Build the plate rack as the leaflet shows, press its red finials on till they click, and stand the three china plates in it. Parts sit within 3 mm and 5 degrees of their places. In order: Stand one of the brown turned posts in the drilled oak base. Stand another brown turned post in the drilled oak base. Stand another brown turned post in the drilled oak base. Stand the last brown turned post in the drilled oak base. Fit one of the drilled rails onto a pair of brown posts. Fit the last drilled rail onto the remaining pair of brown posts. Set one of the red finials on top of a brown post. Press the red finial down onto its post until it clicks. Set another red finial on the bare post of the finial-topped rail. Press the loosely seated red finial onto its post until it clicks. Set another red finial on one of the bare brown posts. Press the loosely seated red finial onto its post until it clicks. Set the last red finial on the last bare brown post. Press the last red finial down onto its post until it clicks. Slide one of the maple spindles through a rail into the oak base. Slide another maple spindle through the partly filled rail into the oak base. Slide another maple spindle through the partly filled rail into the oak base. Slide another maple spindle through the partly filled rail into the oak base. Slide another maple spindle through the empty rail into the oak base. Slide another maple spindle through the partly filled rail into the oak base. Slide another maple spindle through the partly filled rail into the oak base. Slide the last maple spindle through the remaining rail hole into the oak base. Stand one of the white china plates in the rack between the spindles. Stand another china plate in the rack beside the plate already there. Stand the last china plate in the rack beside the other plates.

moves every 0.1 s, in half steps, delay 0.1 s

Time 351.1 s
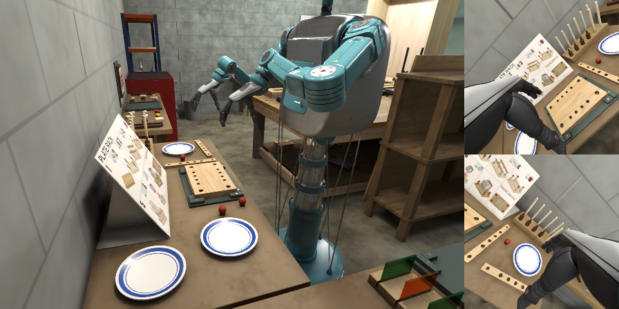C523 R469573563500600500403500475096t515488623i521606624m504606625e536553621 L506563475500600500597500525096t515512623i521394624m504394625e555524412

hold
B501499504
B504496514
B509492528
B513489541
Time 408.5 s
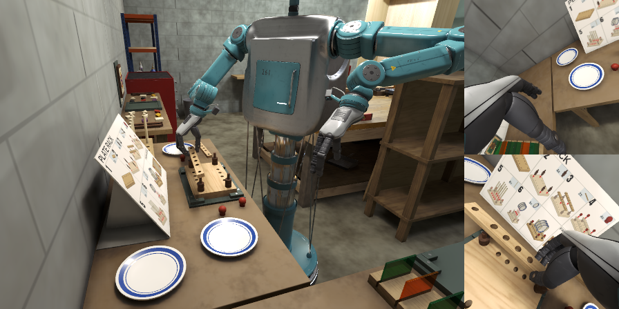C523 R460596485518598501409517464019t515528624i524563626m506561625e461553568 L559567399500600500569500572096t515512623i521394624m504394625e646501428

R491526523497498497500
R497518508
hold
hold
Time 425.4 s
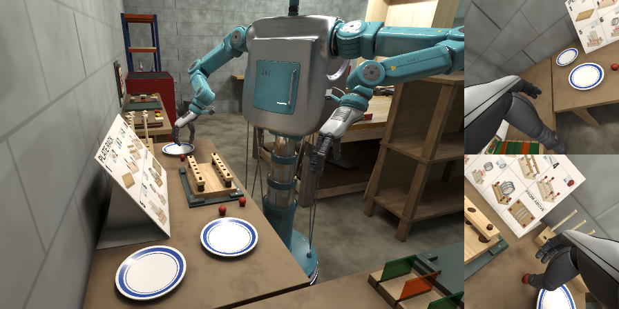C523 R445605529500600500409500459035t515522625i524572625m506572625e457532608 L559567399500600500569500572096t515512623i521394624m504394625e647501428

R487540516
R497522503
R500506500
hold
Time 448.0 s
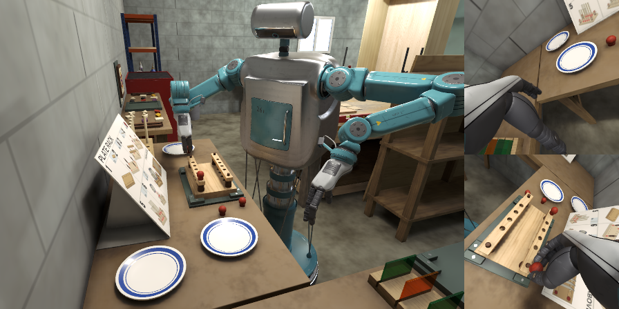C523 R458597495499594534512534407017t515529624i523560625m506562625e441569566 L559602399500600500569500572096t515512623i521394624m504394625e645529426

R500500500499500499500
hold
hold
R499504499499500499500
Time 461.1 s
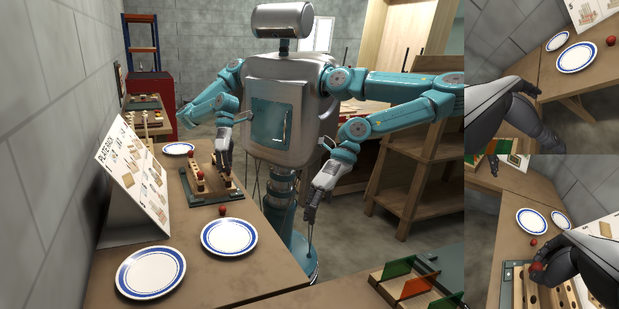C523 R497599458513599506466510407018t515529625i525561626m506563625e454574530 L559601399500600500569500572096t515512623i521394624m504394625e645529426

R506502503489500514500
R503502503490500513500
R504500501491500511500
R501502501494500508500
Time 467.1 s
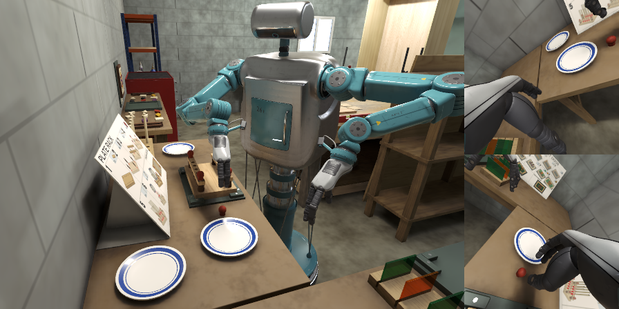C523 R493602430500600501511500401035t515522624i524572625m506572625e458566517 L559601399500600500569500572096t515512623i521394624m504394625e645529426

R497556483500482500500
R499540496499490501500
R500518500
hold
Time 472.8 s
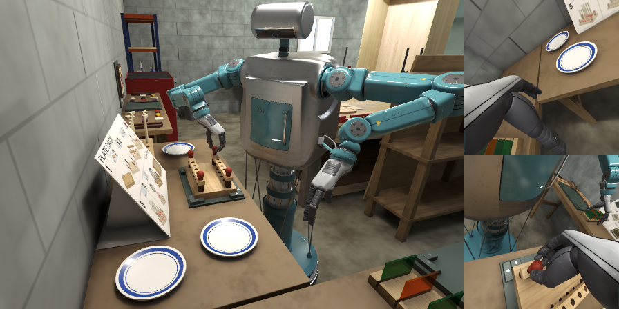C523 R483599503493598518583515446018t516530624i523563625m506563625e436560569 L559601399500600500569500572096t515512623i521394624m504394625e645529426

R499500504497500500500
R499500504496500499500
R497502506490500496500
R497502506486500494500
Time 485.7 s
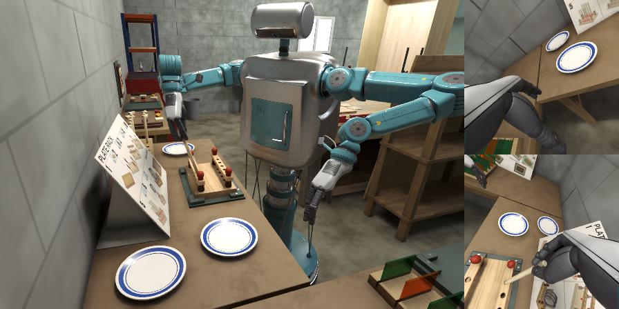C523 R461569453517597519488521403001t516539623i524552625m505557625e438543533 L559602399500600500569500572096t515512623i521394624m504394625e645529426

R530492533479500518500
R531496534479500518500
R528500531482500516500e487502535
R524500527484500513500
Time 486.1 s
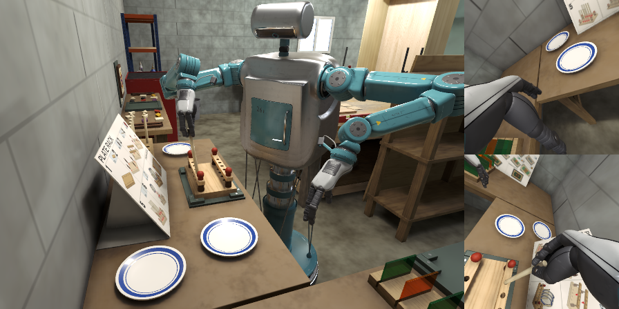C523 R467569459504600504486504401001t516539623i524552625m505557625e435545542 L559602399500600500569500572096t515512623i521394624m504394625e645529426

R514500517
R506500506
hold
hold
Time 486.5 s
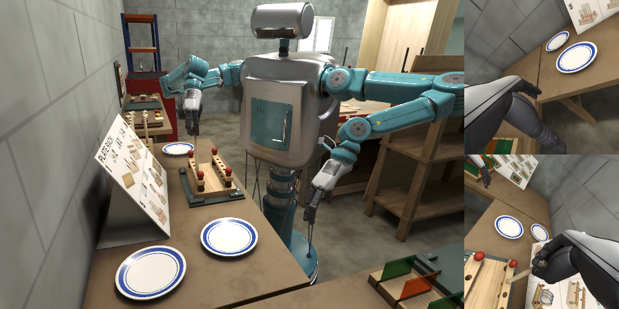C523 R469569461501600500486500401001t516539623i524552625m505557625e434545543 L559601399500600500569500572096t515512623i521394624m504394625e645529426

hold
R500500500499500501500
R503502503
R506506508497500503500
R506506508497500503500
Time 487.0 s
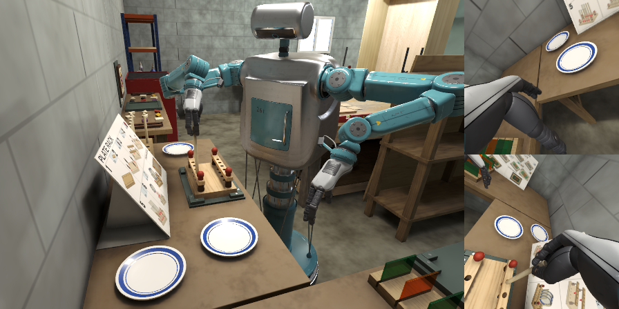C523 R469569462500600499486499401001t516539623i524552625m505557625e434545544 L559601399500600500569500572096t515512623i521394624m504394625e645529426

R504508504t498507498m500493497
R501510501
R500512500
R500512500
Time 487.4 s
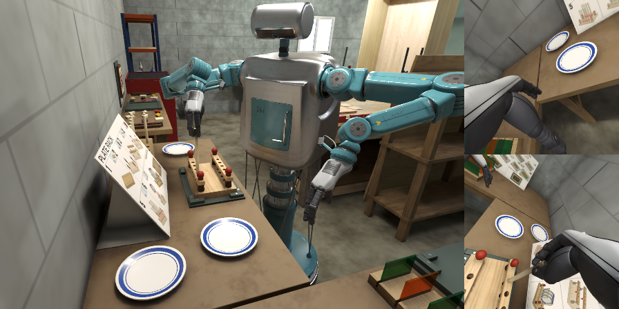C523 R470571463499600498486498401001t515538624i524552625m505557625e434546545 L559602399500600500569500572096t515512623i521394624m504394625e645529426

R500512500
R500512500
R500512500
R500512500499500501500
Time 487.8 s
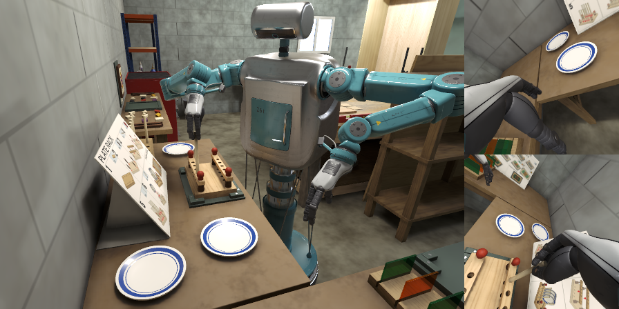C523 R470573463499600498486498401001t515538624i524552625m505557625e434548546 L559601399500600500569500572096t515512623i521394624m504394625e645529426

R500512500
R500510500
R500510500
R500512500
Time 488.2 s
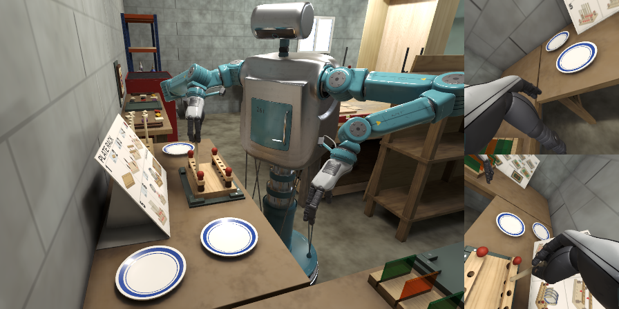C523 R470576463498600498486497401001t515538624i524552625m505557625e434549546 L559601399500600500569500572096t515512623i521394624m504394625e645529426

R500512500
R500512500
R500512500i499499500
R500510500
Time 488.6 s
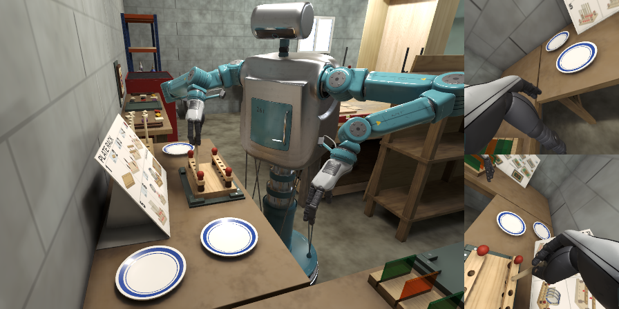C523 R470578463498600498486497401001t515538624i524552625m505557625e435551547 L559601399500600500569500572096t515512623i521394624m504394625e645529426

R500510500
R500512500
R500512500
R500512500
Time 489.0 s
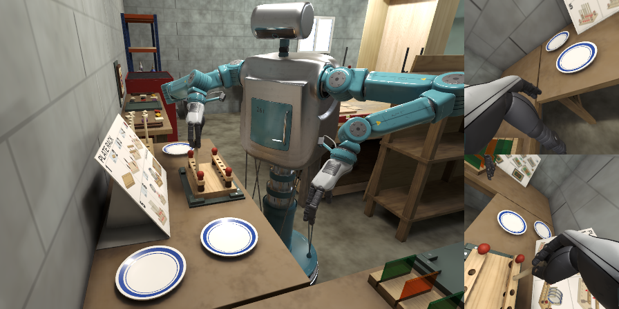C523 R470581463498600498486497401002t515538624i524552625m505557625e435552547 L559601399500600500569500572096t515512623i521394624m504394625e645529426

R500512500
R500510500
R500508500
hold
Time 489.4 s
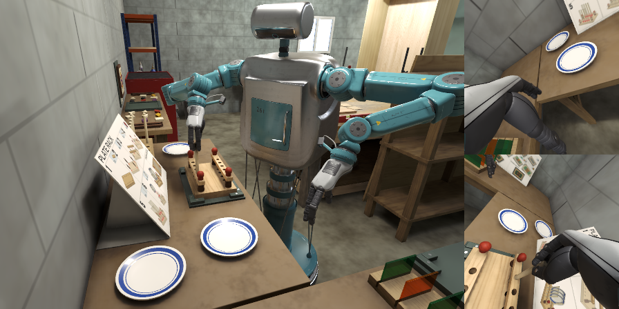C523 R470583462498600497486497401002t515538624i524552625m505557625e435553548 L559601399500600500569500572096t515512623i521394624m504394625e645529426

hold
Rt500504498m500496498
Rt500501500i500499500m500499500
Rt500499500i500501500m500501500
Rt500499500i500502500m500502500
Rt500498500i500503500m500502500
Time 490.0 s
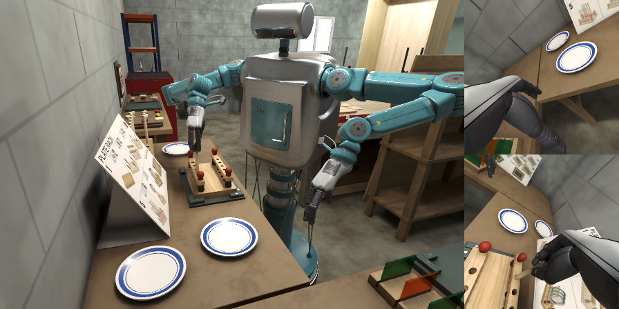C523 R470583463498600498486497401005t515536624i524553625m505559625e435553548 L559602399500600500569500572096t515512623i521394624m504394625e645529426

Rt500498500i500503500m500503500
Rt500494500i500510500m500506500
Rt500495500i500508500m501504500
Rm501501500
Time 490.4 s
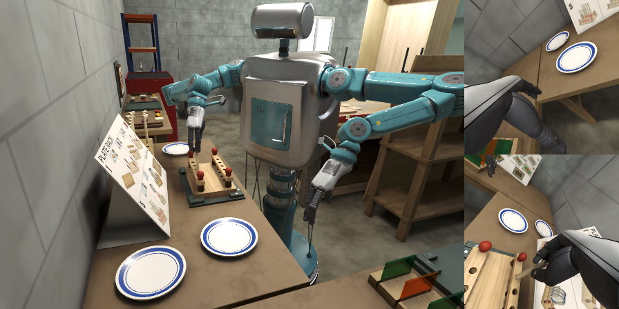C523 R470584463498600498486497401016t515531624i524561625m506564625e435553548 L559601399500600500569500572096t515512623i521394624m504394625e645529426

hold
R500494500
R500478500
R500462500
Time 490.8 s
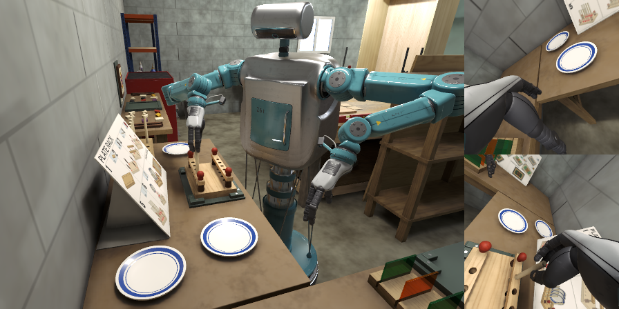C523 R470582463498600498486497401018t515530624i524563625m506563625e435552547 L559601399500600500569500572096t515512623i521394624m504394625e645529426

R500450500
R500448500
R501452499
R500468500
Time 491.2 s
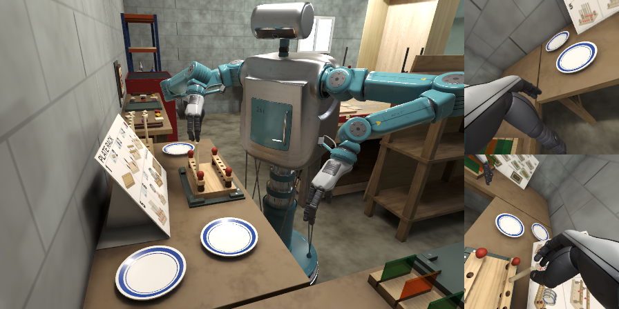C523 R470571463498600498486497401018t515530624i524563625m506563625e434547545 L559601399500600500569500572096t515512623i521394624m504394625e645529426

R500484500
hold
hold
hold
B500500497
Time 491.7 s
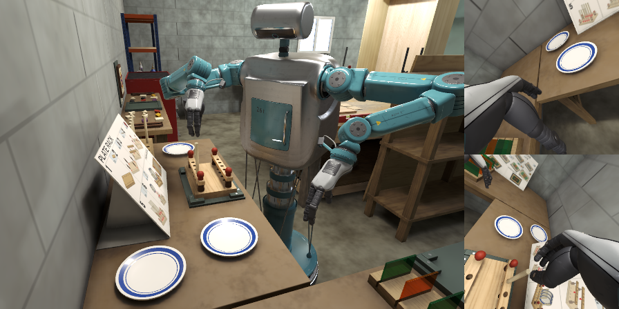C523 R470569463498600498486497401018t515530624i524563625m506563625e434546544 L559601399500600500569500572096t515512623i521394624m504394625e645529426

B500500487
B500500473
B500500459
B499500447
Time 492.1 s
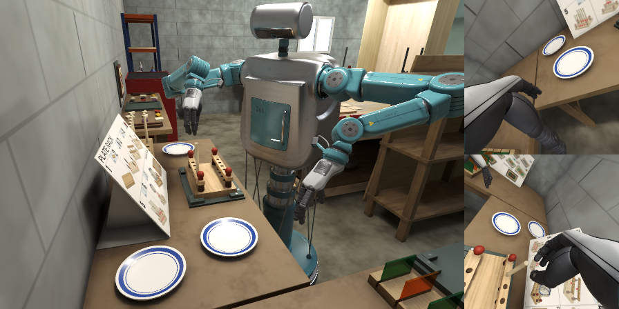C523 R465569470498600498478497402018t515530624i524563625m506563625e435546554 L549602400500600500574500567096t515512623i521394624m504394625e636529420

B499499438
B499499433
B499500431
B500500432
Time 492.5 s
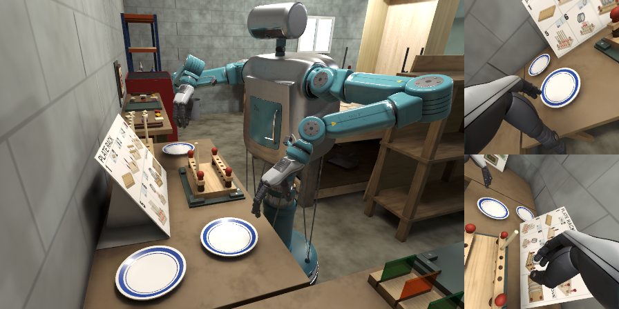C523 R453569492498600498459497409018t515530624i524563625m506563625e442546580 L521601406501600500586499550096t515512623i521394624m504394625e611529407

B500500437
B499500446
B499500457
B500499471
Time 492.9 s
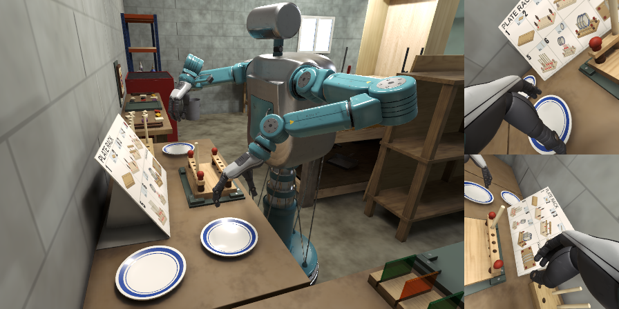C523 R448569511497600498444497417018t515530624i524563625m506563625e452546600 L500601415501600500594499535096t515512623i521394624m504394625e588529401

B500500486
hold
hold
hold
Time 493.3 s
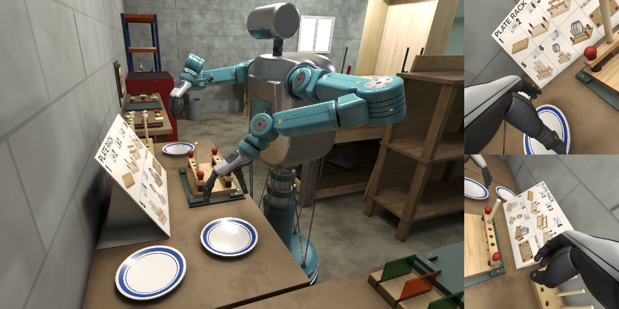C523 R447569514497600499442497419018t515530624i524563625m506563625e453546603 L497601416500600500595500532096t515512623i521394624m504394625e585529400

hold
hold
hold
R480500503500502500500t500497500i500503500m500503500
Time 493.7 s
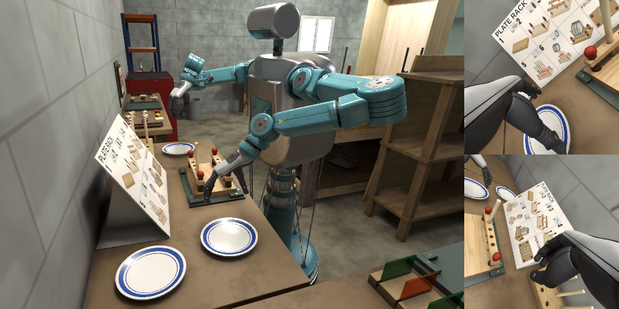C523 R447569514497600499442497419018t515530624i524563625m506563625e453546603 L497601416500600500595500532096t515512623i521394624m504394625e585529400

R456500504500506500500
R432498505501512499500m500503500
R415498505501518499500
R404498505500522500500
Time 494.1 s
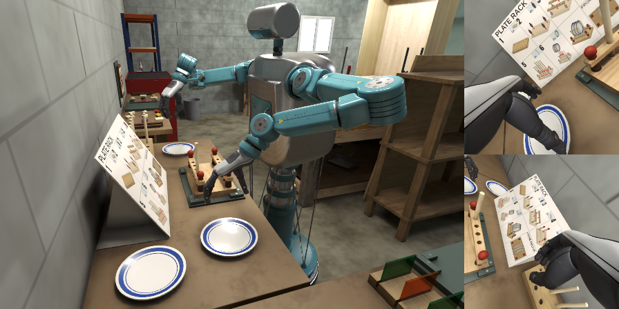C523 R434569515498600500435499424024t515528624i524566625m506566625e453545603 L497601416500600500595500532096t515512623i521394624m504394625e585529400

R398498508500522500500
R398496508500524500500
R398498508500526500500
R397504507500524500500
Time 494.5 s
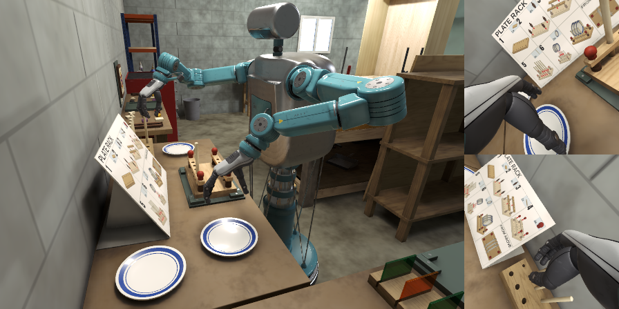C523 R412568517500600500423500437024t515527624i524566625m506567625e452544598 L497601416500600500595500532096t515512623i521394624m504394625e585529400

R402514507500522500500e494488469
R421528505499518501500
R443542506499514501500
R470552501
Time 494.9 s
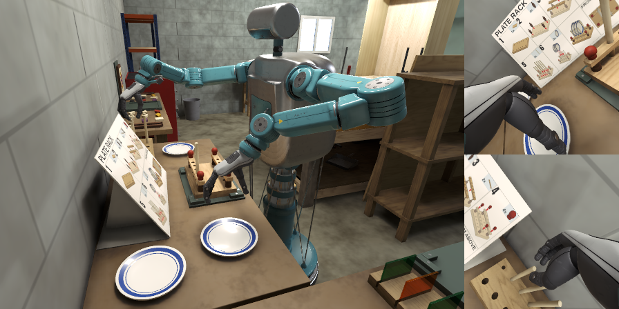C523 R394574518501600500415500448024t515527624i524566625m506567625e451543592 L497602416500600500595500532096t515512623i521394624m504394625e585529400

R492554500
R500548500
R500538500
R500520500
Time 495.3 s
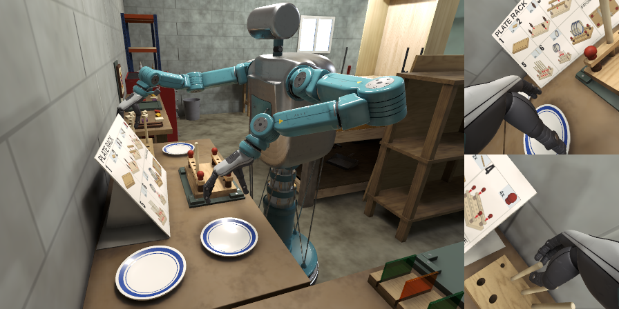C523 R393584518500600500414500448024t515527624i524566625m506567625e452548592 L497601416500600500595500532096t515512623i521394624m504394625e585529400

R501506499500502500500
hold
hold
Rt500502500i500497500m500498500
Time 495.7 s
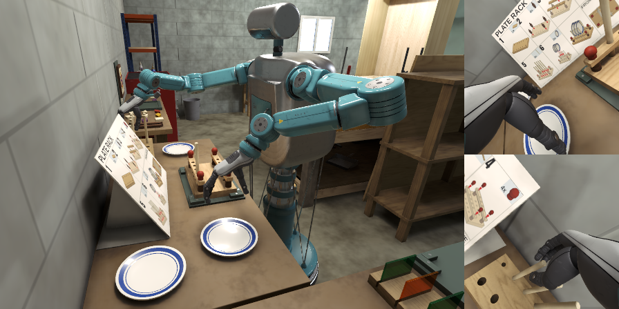C523 R393585518500600500414500449024t515527624i524566625m506567625e452549592 L497601416500600500595500532096t515512623i521394624m504394625e585529400

Rt500504500i500495500m500495500
Rt500504500i500495500
Rt500504500i500495500m500495500
Rt500503500i500495500m500495500
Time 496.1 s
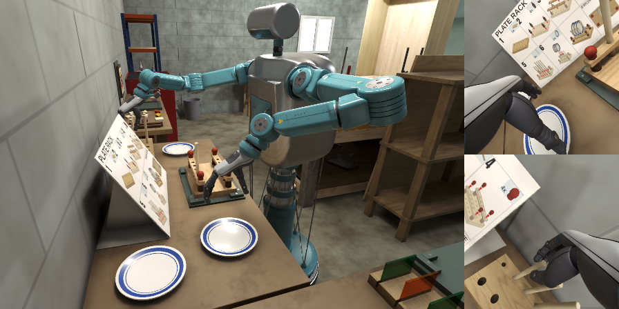C523 R393585518500600500414500449014t515532624i524560625m506561625e452549592 L497601416500600500595500532096t515512623i521394624m504394625e585529400

Rt500503500i500495500m500495500
Rt500503500i500494500m500495500
Rt500503500i500494500m500495500
Rt500503501i500494500m500500499
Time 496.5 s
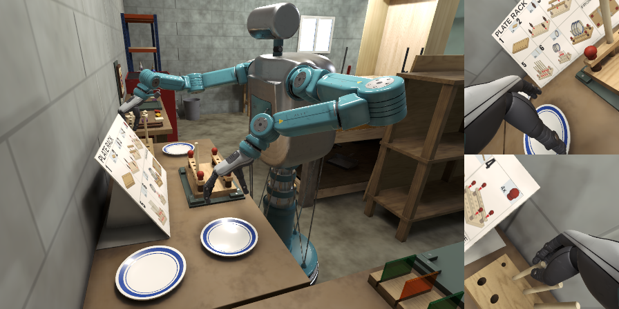C523 R393585518500600500414500449006t515535624i524554626m507556626e452549592 L497601416500600500595500532096t515512623i521394624m504394625e585529400

R500500500t500501500i499498499m500499499
Rt501505498i498497498m500497498
Rt501507497i498497498m500495498
R500498500i500500499
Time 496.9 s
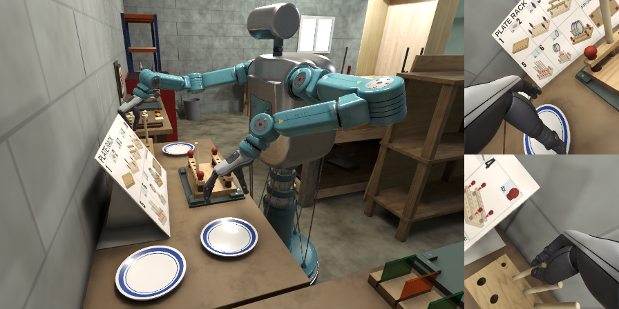C523 R393585518500600500414500449004t515535624i523551626m507556625e452549592 L497602416500600500595500532096t515512623i521394624m504394625e585529400

R500482500t501509498i500499499m499494499
R500462500
R500438500t501510497i500499499m499493497
R504424499t499509497i501502500m500491496
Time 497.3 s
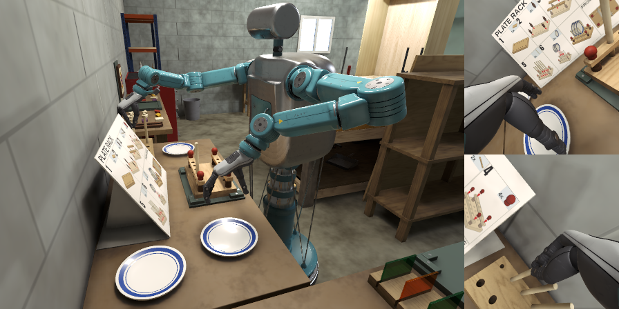C523 R393578518500600500414500449000t516539624i522547624m506554625e452546591 L497602416500600500595500532096t515512623i521394624m504394625e585529400

R518428490500500497500t500509497i500498499
R535446476500500494500e496468487
R552462465501500493500
R541480473m500498500
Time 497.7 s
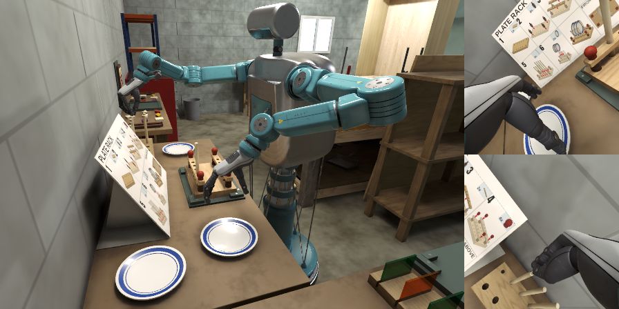C523 R400565514503600500414502449000t515540623i523547624m506549623e451539589 L497601416500600500595500532096t515512623i521394624m504394625e585529400

R517494489500500497500
Rt501509498
R499502501t501508498i499499499
R499502501t501505499i501503501m499500500
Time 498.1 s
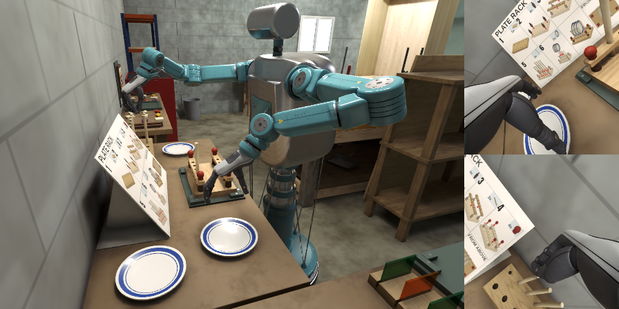C523 R402564512504600500414503449000t515540624i523547624m507549624e450539588 L497602416500600500595500532096t515512623i521394624m504394625e585529400

R493508504t501499500i500503500m500505501
R484516510500500503500t500491500i503514501m500513501
R476524515t500487500i501518501m500516501
R473528518500500503500i501516500
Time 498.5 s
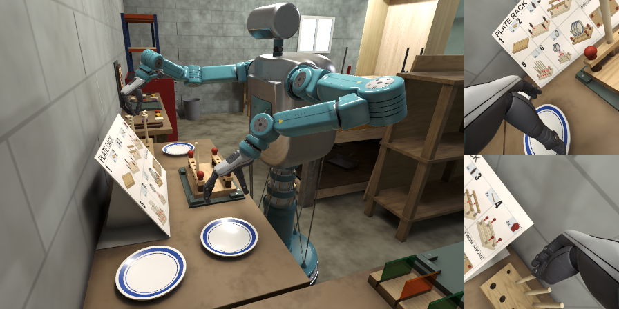C523 R399568514503600500414503449012t515532624i524557626m506561625e451540589 L497601416500600500595500532096t515512623i521394624m504394625e585529400

R472532520501500504500t500495500m500506500
R473534518501500504500i499503500
R479530513
R486528508500500503500
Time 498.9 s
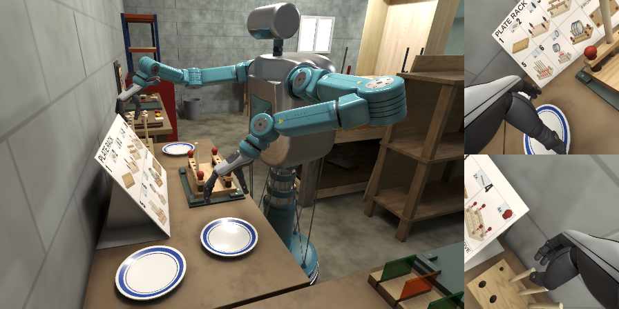C523 R394574518501600500414501449024t515527624i524566626m506566625e451543591 L497601416500600500595500532096t515512623i521394624m504394625e585529400

R494530506
R499532501
R500534500
R500532500
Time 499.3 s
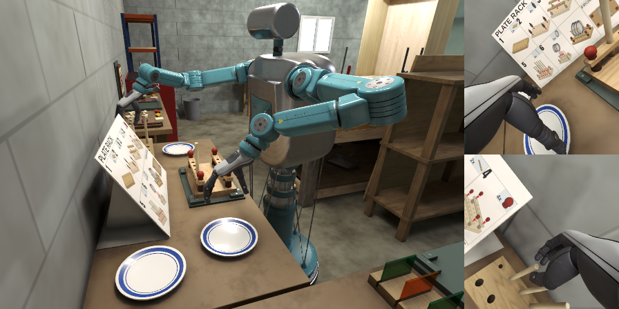C523 R393581518500600501414500449024t515527624i523566626m506566625e452547591 L497601416500600500595500532096t515512623i521394624m504394625e585529400

R500524500
R500516500
R500508500
hold
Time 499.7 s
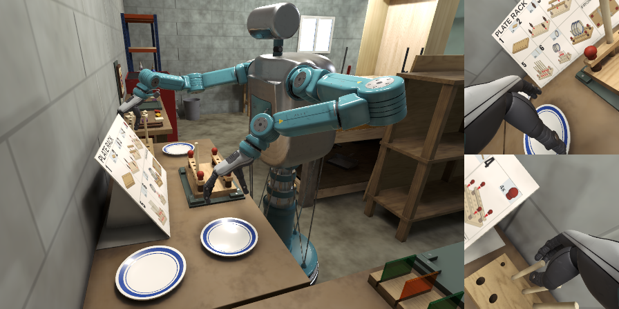C523 R393585519500600500414500449024t515527624i523566626m506566625e452549592 L497601416500600500595500532096t515512623i521394624m504394625e585529400

hold
Ri500498499m500499500
Rt500504500i500494499m500495500
Ri500495500
Rm500495500
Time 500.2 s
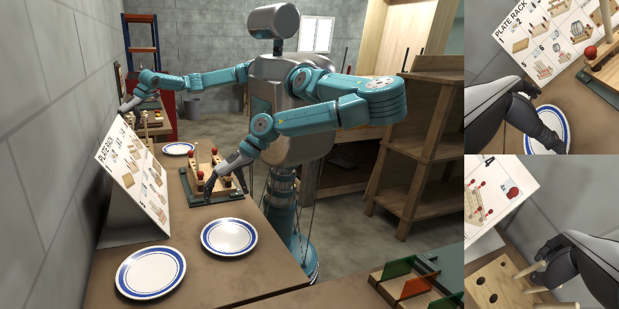C523 R393585519500600500414500449017t515530624i523562625m506563625e452549592 L497601416500600500595500532096t515512623i521394624m504394625e585529400

Rt500503500i500496500m500495500
Ri500495500m500495500
Rt500503500i500495500m500495500
Rt500503500i500495500m500495500
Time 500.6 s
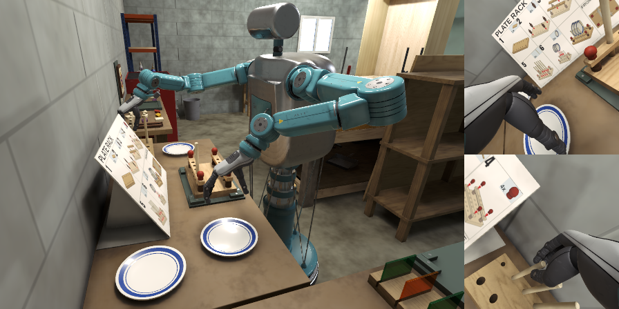C523 R393585519500600500414500449009t515533624i523557625m506557625e452549592 L497601416500600500595500532096t515512623i521394624m504394625e585529400

Rt500503501i500495500m500495500
Rt500499500i500497500m500499500
Rt501504499i500498499m500499499
Rt501508497i499497498m500497498
Rt501510497m500496498
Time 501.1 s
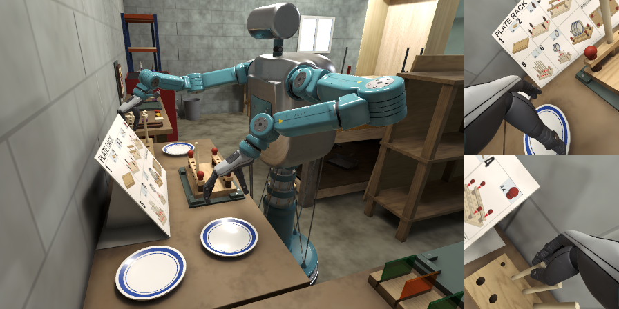C523 R393585519500600500414500449005t515534624i524554626m506555625e452549592 L497602416500600500595500532096t515512623i521394624m504394625e585529400

R500486500t500506498i499498499m500497498
R500470500
R500448500i499497499
R501432499
